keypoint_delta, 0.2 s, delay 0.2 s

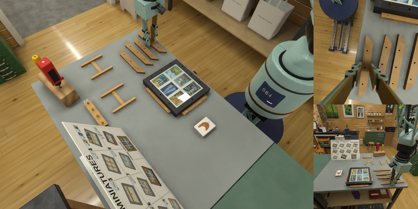R -26 736 839, 0 100 0, -74 0 -67, 27. Base. Camera 1583, 1 86 51, 100 -1 0

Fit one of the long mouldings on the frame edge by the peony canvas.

R522429473493501494507501507 B500500500
